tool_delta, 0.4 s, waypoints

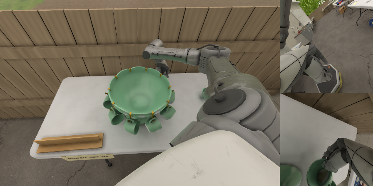R 147 619 605, -1 67 -74, 63 58 52, 3, tips 17 39 134, 25 57 134, 7 58 136, -11 47 60. L -499 374 79, 0 100 0, -28 0 96, 21, tips 14 -25 134, 16 -76 135, 7 -47 80, -11 -43 71. Base. Head -38 50. Camera 727, 0 77 64, 100 0 0

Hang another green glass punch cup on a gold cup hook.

R501500499500500500521t498489500i500513501m500514499r500498506 L500500500500500500499t500501500i500500500m500500500r500500500 B500500500
